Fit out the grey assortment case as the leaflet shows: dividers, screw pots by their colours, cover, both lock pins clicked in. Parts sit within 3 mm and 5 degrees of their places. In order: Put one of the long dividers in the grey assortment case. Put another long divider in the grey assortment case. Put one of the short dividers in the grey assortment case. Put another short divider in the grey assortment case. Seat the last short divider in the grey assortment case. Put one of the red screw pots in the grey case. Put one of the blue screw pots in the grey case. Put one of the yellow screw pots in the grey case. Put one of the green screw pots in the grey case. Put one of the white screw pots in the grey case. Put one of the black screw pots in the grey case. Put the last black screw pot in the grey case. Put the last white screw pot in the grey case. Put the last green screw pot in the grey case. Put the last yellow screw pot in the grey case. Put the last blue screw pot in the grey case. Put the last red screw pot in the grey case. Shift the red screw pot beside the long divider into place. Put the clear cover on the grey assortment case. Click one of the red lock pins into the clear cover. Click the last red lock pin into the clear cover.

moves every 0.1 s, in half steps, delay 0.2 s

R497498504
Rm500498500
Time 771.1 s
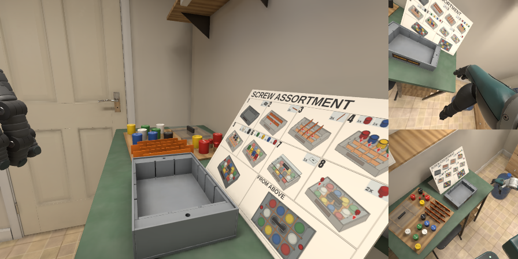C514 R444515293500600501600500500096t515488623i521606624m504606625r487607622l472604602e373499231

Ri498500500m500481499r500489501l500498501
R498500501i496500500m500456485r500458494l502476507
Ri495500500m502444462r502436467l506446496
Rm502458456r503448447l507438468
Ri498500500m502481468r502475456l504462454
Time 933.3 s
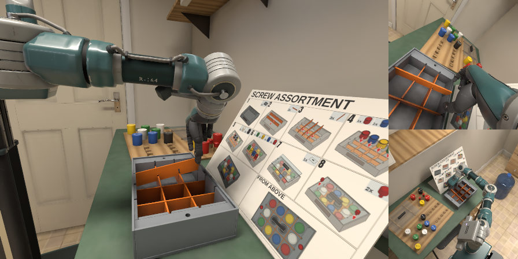C514 R502544369501600507477493597035t515511624i515579625m506543574r490540566l478539560e431491328

Rt500509500i500489500
Rt500509500i500490500
Rt500510500i500495500
Rt500502499i500497499
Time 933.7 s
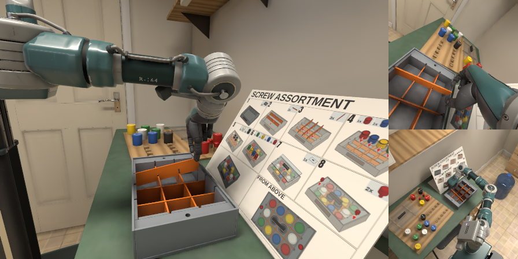C514 R502544369501600507477493597016t515523624i515565625m506543574r490540566l478539560e431491328

Rt501511497i502488496m500500498r500501498l501500498
Rt500503500i500499500m500501500r500501500l501500500
Rt500502501r500500501
Rt499499501m500500501l500500501
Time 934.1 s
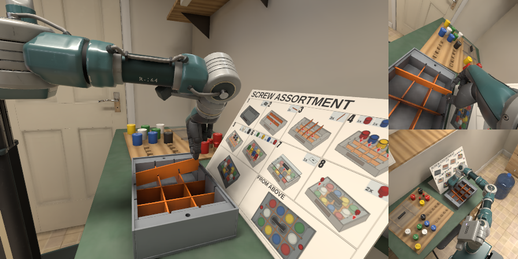C514 R502544369501600507477493597002t516532623i517556623m506543573r490540565l479539559e431491328

Rt500507498i501492498m500500499r500500499l500500499
Rt500501500i500501500m500499500r499500500l500499500
Rt501506499i501496499m500500499r500500499l500500499
Rt500497501i499506501m500500501r500500501l500500501
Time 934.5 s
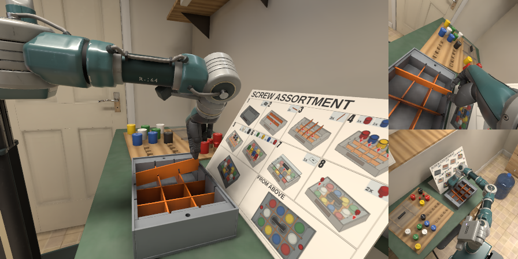C514 R502544369501600507477493597000t515536623i516555624m506544574r490540565l479539559e431491328

hold
Ri499504501
hold
hold
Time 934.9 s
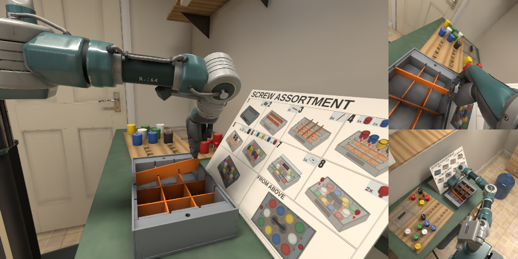C514 R502544369501600507477493597002t515534624i516559625m506544574r490540566l479539560e431491328

hold
hold
R496496500
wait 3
R496510502
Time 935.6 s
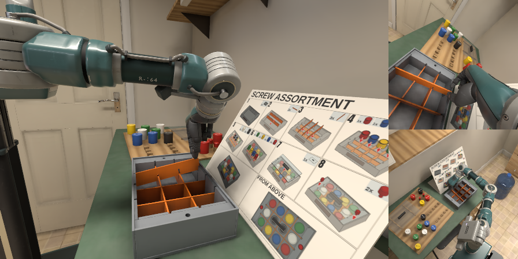C514 R501544368501600507477493597004t515534624i516560625m506544575r490540566l479539560e430491327

R496522502
R496530502
R498526501
R496516502
